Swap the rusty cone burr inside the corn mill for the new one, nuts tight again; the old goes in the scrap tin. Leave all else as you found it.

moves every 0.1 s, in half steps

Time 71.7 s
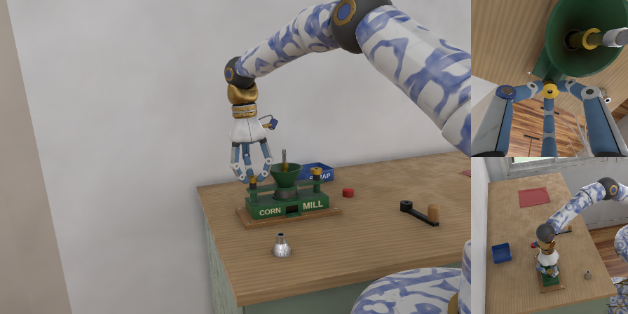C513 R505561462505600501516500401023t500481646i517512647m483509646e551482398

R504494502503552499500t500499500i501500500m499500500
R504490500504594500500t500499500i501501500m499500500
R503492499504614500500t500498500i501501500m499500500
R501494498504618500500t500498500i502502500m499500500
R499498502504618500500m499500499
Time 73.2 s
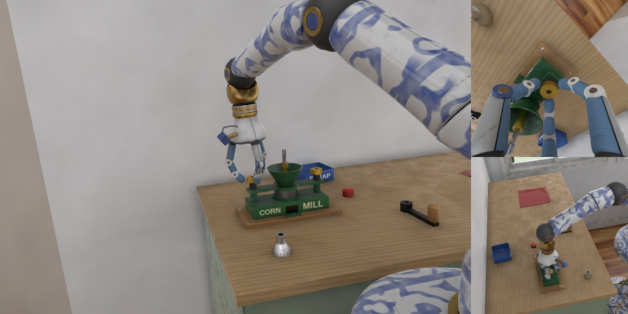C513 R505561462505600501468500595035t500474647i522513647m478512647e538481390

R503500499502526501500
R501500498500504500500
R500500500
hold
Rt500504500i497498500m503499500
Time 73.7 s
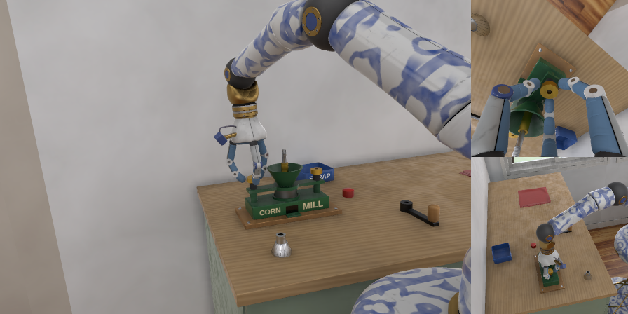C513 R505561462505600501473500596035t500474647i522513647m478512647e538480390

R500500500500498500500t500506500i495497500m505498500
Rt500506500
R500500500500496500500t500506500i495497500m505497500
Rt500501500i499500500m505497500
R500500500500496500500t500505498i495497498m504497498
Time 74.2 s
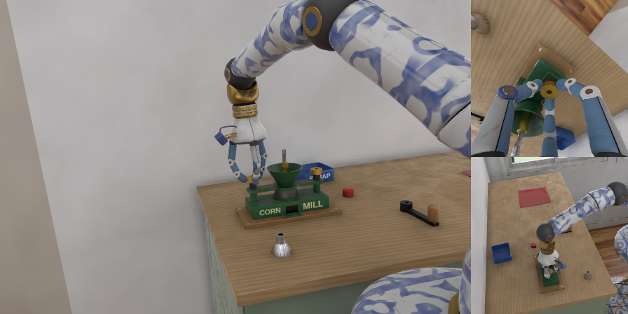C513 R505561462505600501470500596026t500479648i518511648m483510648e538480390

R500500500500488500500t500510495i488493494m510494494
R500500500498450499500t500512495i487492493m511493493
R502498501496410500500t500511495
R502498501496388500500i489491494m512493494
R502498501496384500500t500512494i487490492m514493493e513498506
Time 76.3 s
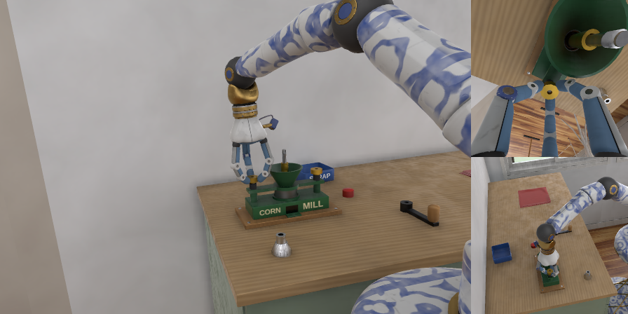C513 R505561462505600501517501401023t500481646i517511647m484511646e551482398

R502496501500512500500t500499500i501500500m499500500
R502494501502552501500t500499500i501501500m499501500
R500492500504594500500t500498500i502501500m499500500
R500492500504614500500t500498500i502501500m499500500
R500494500504618500500t500496499i503502499m498500499
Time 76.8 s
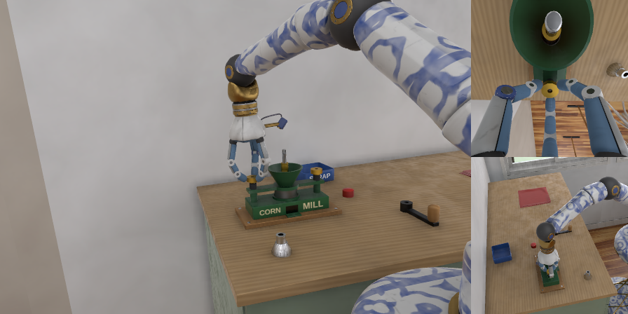C513 R505560462505600502461503408029t500478647i519512647m481513647e549481396

R500498500504618500500i503501500
R498500499504618500500t500498500i502501500
R500500500504618500500m499500500
R500500500504618500500m499500501
R501500498506618501500
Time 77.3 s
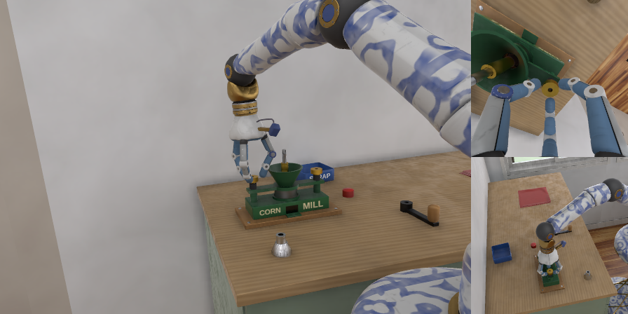C513 R505559462505600501401505491034t500475647i522513647m479513646e544480393

R500500500506616501500
R500500500504616500500m499499500
R500504500504618502500
R500508500504618502500t500499500
R501506498504610500500
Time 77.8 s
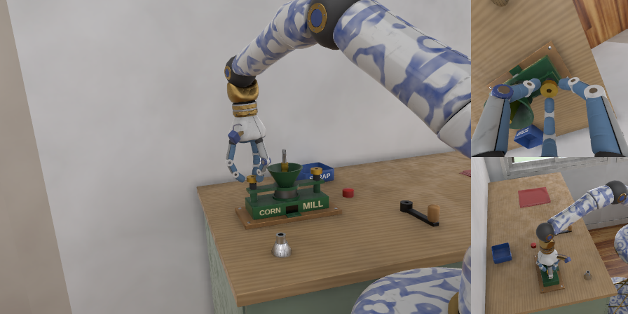C513 R505560462504600501444501583034t500475647i522513647m478512647e539480391

R500504500503570499500
R500502500502526501500
hold
hold
R500498500500498500500t500503500i497498500m503499500
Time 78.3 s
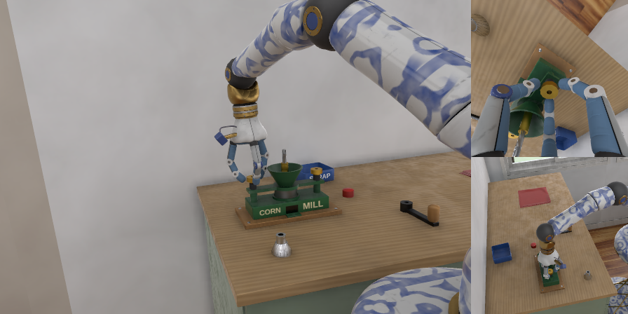C513 R505561462504600501473500596035t500474647i522513647m478512647e538480390

R500500500500496500500t500505500i495497500m505498500
Rt500505500i495497500
R500500500500496500500t500505500i495497500m505497500
Rt500500499i500499500m505497500
R500500500500490500500t500503499i496497498m503498499
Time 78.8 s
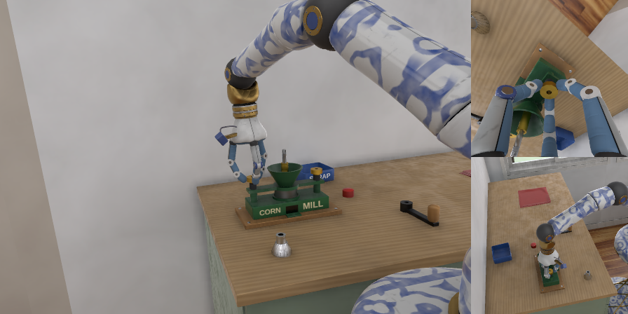C513 R505561462504600502470500595026t500478647i518511648m483510647e538480390

R501500498498450499500t500508497i490494495m509495496
R501498498496408498500t500511496i486492493m511494493
R502498501494388499500t500511496i487491493m513493493e512500508
R502498501494384499500t500511495i486490492m514492492
R502498501496384500500t500512494i484489491m515492491
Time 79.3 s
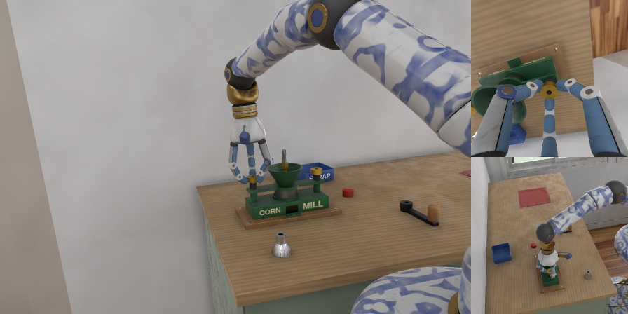C513 R505561462505600501412504548023t500480647i517511647m483509646e541480392

R502498501496382500500t500513494m516491491
R502496501496382500500
R502496501496384500500i483489491
R502496501496384498500
R500496500496384498500
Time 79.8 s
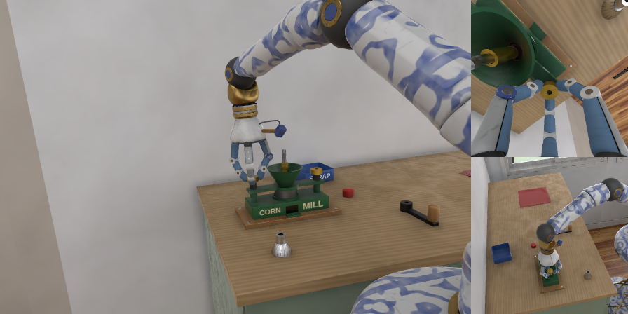C513 R505561462505600501416505446023t500480646i517511647m484510646e546480394

R500496500496382500500
R502496501496382500500
R502496501496384500500
R502496501496392498500
R502496501498430499500
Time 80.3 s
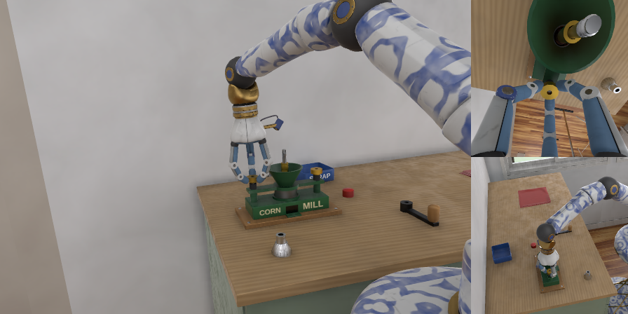C513 R505561462505600502504501400023t500480646i517511647m484510646e551481397

hold
R500496500500496500500
hold
Rt500509496i487491493m512493494
R500496500500502500500t500503499i495497498m504498498
R500496500500510500500t500499500i501500500m499500500
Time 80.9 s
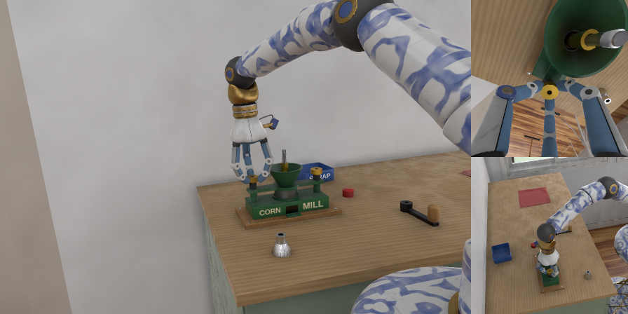C513 R505561462505600502516501401024t500480646i517511647m483510646e551481398

R500494500502550501500t500499500i501500500m499500500
R500492500504592500500t500498500i501501500m499500500
R500494500504614500500t500497500i501501500m498500500
R500496500504618500500t500496499i503502499m497501499
R500498500504616502500t500498500
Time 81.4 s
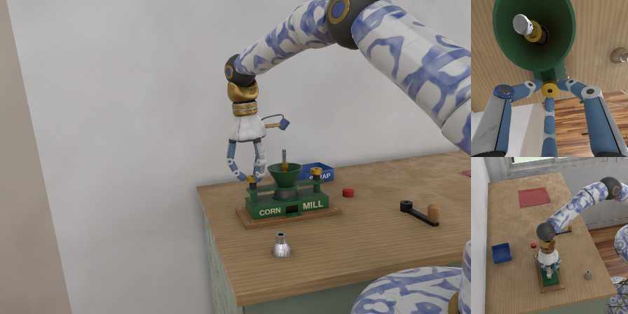C513 R505560462505600502442504418030t500476646i520513648m480512646e548480395

R500498500504618500500i503501499m498501500
R500500500504618500500
R500500500504618500500t500499500i501500500
R503500499504616500500
R500500500506618501500
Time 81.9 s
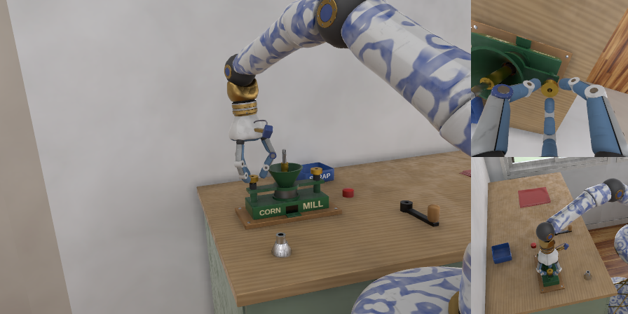C513 R505559462505600501401505512035t500475646i522513647m478513646e543480393

R500502500506618501500i500499500
R500504500504618500500
R501506498504616502500
R500506500504610502500
R500502500504570500500
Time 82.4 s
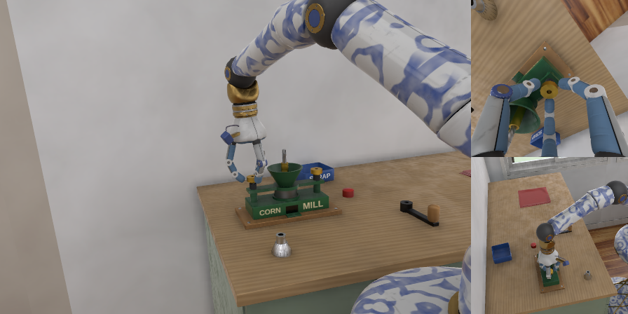C513 R505560462504600501461501592035t500475646i522513647m478513646e539480390

R500502500503526499500
R500500500500504500500
hold
hold
R501498498500498500500t500502500i497499500m502499500
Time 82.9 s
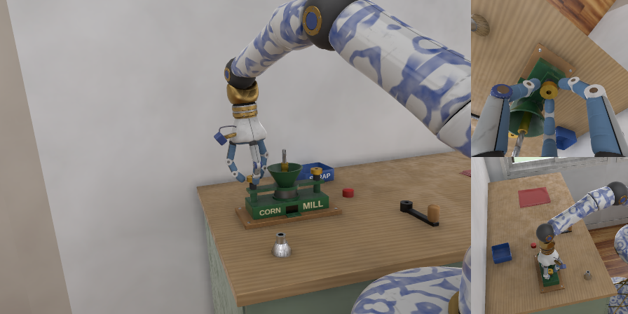C513 R505561462505600501473500596035t500475646i522513647m478513646e538480390

R501498498500496500500t500504500i496498500m504498500
R500500500500496500500t500504500i496498500m504498500
Rt500504500i496497500m504498500
R502500501500496500500t500499500i496497500m504497500
R502500501500488500500t500499500i498499500m500499500
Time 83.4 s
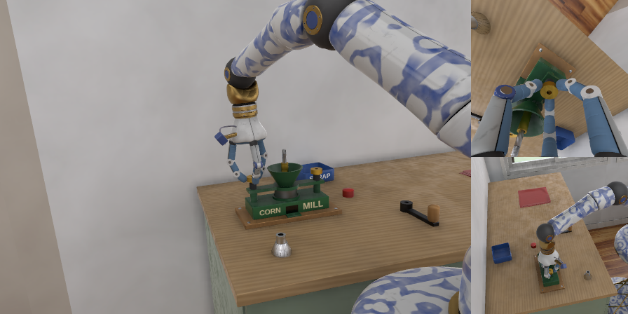C513 R505561462505600502470500595026t500478647i518510647m482511647e538480390

R500500500498450499500t500505498i494497497m506497497
R501500498496410500500t500511496i488493493m512494494
R500498500496388500500t500513495i485491492m515493492e513500506
R500498500496384500500t500512495i484489491m517492491
R500498500496384500500
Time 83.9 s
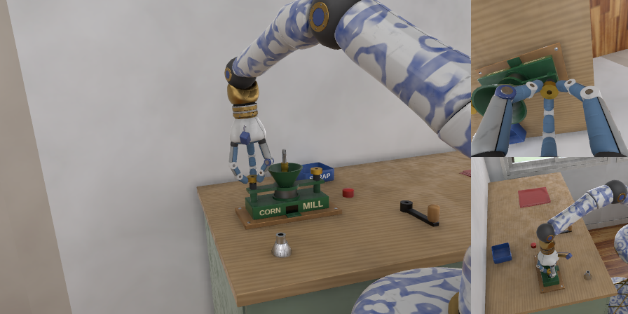C513 R505561462504600502412503548023t500480646i516511646m483508646e541480391

R500498500494382499500i485489491m517494492
R501496498495382497500m516494492
R501496498496384498500
R503496499496384500500
R502496501496384500500
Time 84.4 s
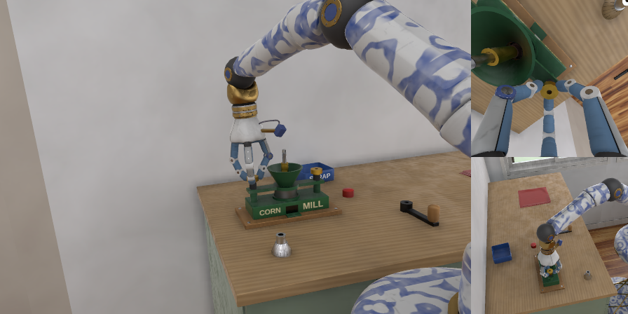C513 R505561462505600502416505446023t500480646i516511646m483508646e546480394

R502496501496384500500
R502496501496382500500m516495492
R502496501495382497500
R502496501496392498500
R502496501498432499500
